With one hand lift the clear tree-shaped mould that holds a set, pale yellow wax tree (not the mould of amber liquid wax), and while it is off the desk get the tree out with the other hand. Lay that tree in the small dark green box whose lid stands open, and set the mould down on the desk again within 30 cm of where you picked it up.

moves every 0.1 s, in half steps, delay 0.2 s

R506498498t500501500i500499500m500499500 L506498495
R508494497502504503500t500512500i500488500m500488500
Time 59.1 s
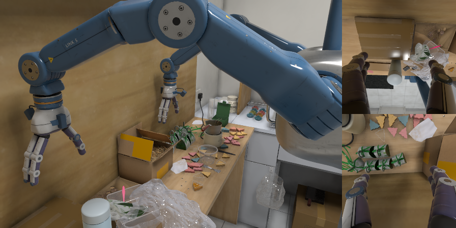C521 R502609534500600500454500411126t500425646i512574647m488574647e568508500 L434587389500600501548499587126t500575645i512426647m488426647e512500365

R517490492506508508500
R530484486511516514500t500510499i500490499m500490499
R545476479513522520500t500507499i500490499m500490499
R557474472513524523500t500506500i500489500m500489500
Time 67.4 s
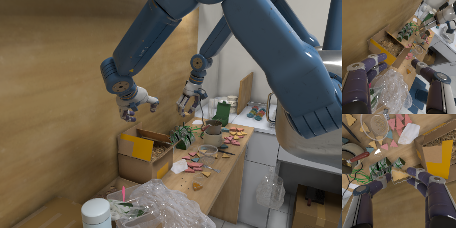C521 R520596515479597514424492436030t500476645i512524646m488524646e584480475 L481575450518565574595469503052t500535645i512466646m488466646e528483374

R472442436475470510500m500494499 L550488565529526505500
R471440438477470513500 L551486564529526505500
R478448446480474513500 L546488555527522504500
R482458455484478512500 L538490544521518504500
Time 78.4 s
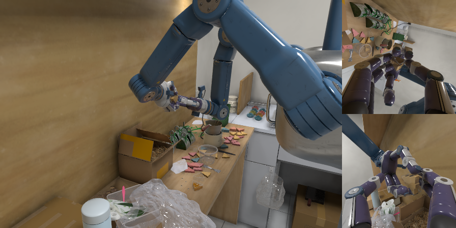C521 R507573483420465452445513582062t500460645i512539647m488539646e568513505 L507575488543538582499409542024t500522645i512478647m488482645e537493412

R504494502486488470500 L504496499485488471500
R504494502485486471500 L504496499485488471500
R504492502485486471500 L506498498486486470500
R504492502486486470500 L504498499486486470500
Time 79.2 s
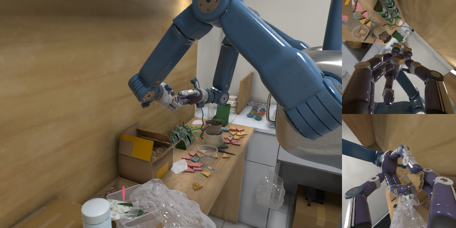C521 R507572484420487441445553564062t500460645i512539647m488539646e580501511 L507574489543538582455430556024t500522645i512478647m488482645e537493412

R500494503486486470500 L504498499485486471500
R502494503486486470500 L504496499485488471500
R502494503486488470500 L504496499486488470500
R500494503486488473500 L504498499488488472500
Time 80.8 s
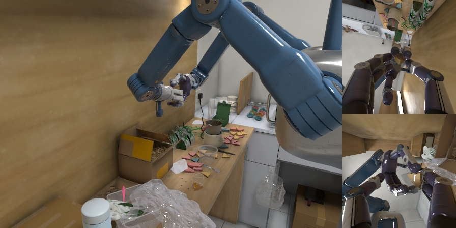C521 R505570486451512414500599514062t500460645i512539647m488539646e584498511 L505574489543538582410518539024t500522645i512478647m488482645e536494412

R503502498 L504498499502500499500
R502506496 L504498499
R502508496
R500506497
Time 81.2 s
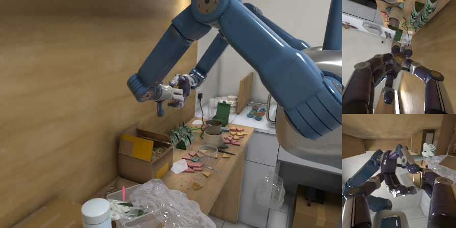C521 R505570486453512413503599512062t500460645i512539647m488539646e582499511 L505574489543537582410521538024t500522645i512478647m488482645e536494412

R502502499
hold
hold
R508506507t500488500i500512499m500512500
R512516516t500476500i500523499m500523500
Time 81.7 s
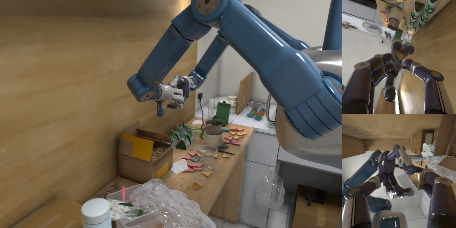C521 R504572485453512413503599512062t500460645i512539647m488539646e581500511 L505574489543537582410521538024t500522645i512478647m488482645e536494412

R517522528t500477500i500522500m500522500
R523526538t500486500
R528528557502502499500t500494500i500505500
R530528570502508499500
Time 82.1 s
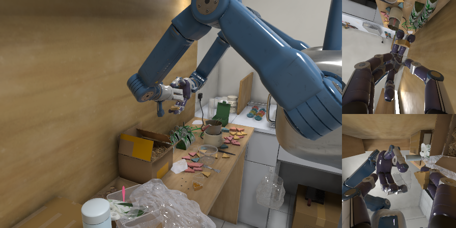C521 R506575489453512413503599512100t500441646i512558647m488558647e582502514 L505574489543537582410521538024t500522645i512478647m488482645e536494412

R524518588502518499500
R517508602502528499500t500501500 L507496499501502502500
R514502607503534498500 L507496499506506513500
R517504604505534496500 L506498498513512526500
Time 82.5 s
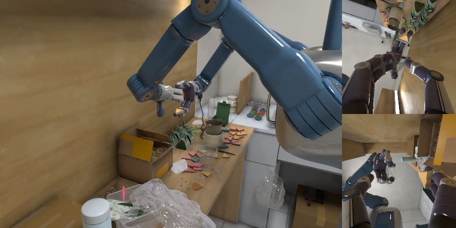C521 R511581504447513416504599512111t500435646i512563647m488563647e589508525 L505574489543537582410521538024t500522645i512478647m488482645e536494412

R521506603505534496500 L506498498521518539500
R527510604506534495500 L504498499527524550500
R533516602506534495500 L504498499529526556500
R539518600505532493500 L506498498531526558500t500496499i500507498m500501500
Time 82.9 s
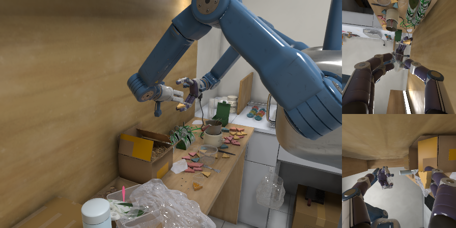C521 R513582527429515432509599513110t500436646i512563647m488563647e604512535 L506574489543538582411500546024t500522645i512478647m488482645e536494412

R543520596505532493500 L506496498531526558500t500495499
R547522598505532493500 L506496498531526558500t500494499i500508498m500502500
R551522593505530493500 L506498498529526556500t500493498i500509497
R555524589507528492500 L504498499531526558500t500493498i500510497m500502499
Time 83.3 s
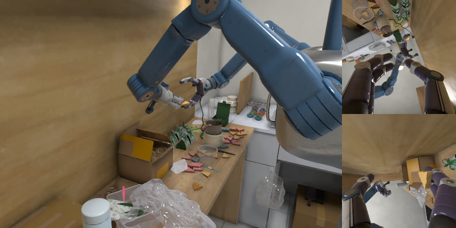C521 R520587550415520451516598513110t500436646i512563647m488563647e619517541 L506574489543537582432454557024t500522645i512478647m488483645e536494412

R559526586507528492500 L504498499531526558500
R564528587507530492500 L506498498529526559500t500492498i500511497m500502500
R568528582507528492500 L507498499531526558500
R572528578505528493500 L507496499531528558500
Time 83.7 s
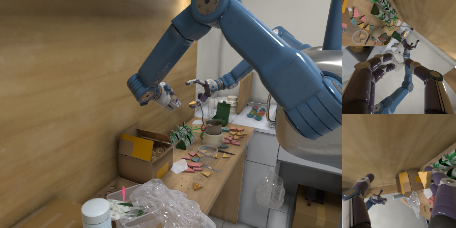C521 R530594570408526471523596513110t500436646i512563647m488563647e632523544 L505574489543537582471420552022t500521645i512478647m488485645e536494412

R574528574505526493500 L504496499531526558500
R576528573505526493500 L504498499531526558500
R578528569505526493500 L506498498529526556500
R582528568507528492500 L506498498531528558500
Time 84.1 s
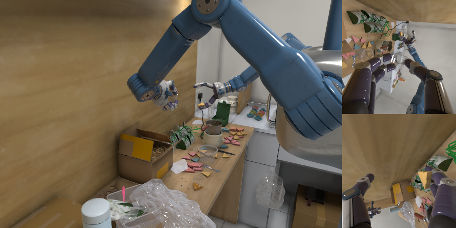C521 R543602589405530491529595512110t500436646i512563647m488563647e642530545 L506574489543537582518407533021t500520645i512477647m488486645e536494412

R584526561507526492500 L504496499531526558500
R585526555506524495500 L504498499531526558500
R580522549505524496500 L506498498529526559500
R568518540503520495500 L506498498531526558500
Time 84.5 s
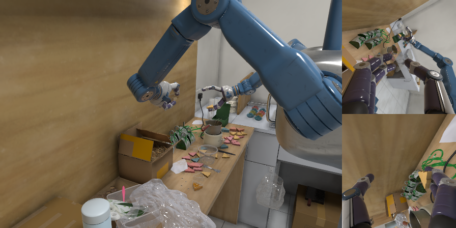C521 R558610604407535510535593510110t500436646i512563647m488563647e650536545 L506574489543537582560420505021t500520645i512477647m488486645e536494412

R559512532503516495500 L504496499531528558500
R550508524503514495500 L504498499529526556500
R538502516503512498500 L504498499523520545500
R530498509502508499500 L507498499518516532500
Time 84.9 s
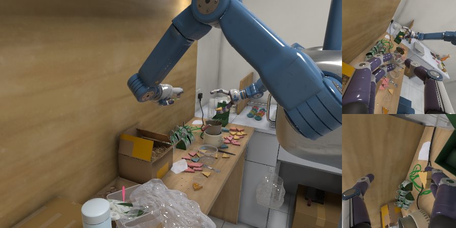C521 R572617616410537524539592507110t500436646i512563647m488563647e652540545 L506574489543538582586455475021t500520645i512477647m488486645e536494412

R520494502 L507496499508510517500t500495499m500499500
R512490496502502499500 Lt500498499i500508497m500497500
L504498499501500502500i500507498m500497501
L506498498
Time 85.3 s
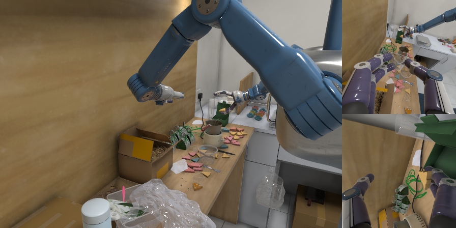C521 R577619620412537529540591506110t500436646i512563647m488563647e651541545 L506574489543538582590482461021t500521646i512478647m488486645e536494412

hold
hold
hold
R507486492
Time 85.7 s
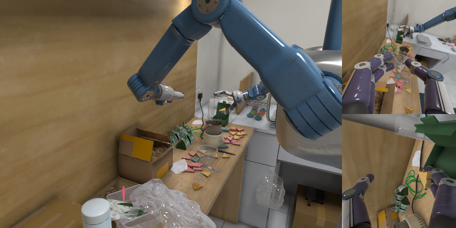C521 R577620620412537530541591506110t500436646i512563647m488563647e651541545 L506574489543538582590483461024t500522646i512478647m488483646e536494412

hold
hold
hold
R498500501498504494500
R487514510498504491500
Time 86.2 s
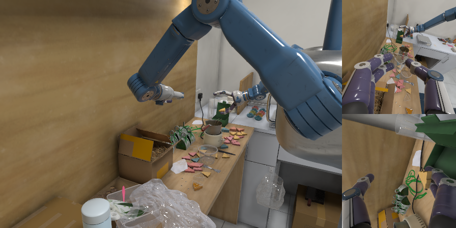C521 R577619619412537530541591506110t500436646i512563647m488563647e651541545 L506574489543538582590483461024t500522646i512478647m488483646e536494412

R483528514498504491500
R482540512498502491500
R485544510497504490500
R488542507496506485500
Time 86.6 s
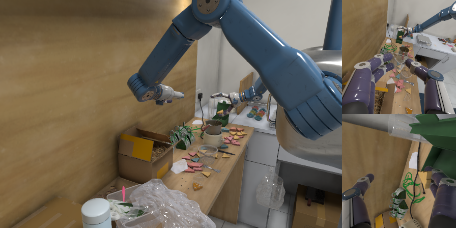C521 R573625623415542531545589504110t500436646i512563647m488563647e640542547 L506574489543538582590483461024t500522646i512478647m488483646e536494412

R492528506498506484500
R494516502496506483500
R496514501494508477500
R494518502492510468500
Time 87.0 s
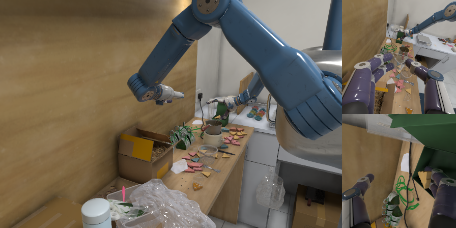C521 R570635625420551532554584500110t500436646i512563647m488563647e628548547 L506574489543538582590483461024t500522646i512478647m488483646e536494412

R496516501490510465500
R497510502492510468500
R501502502495508478500
hold
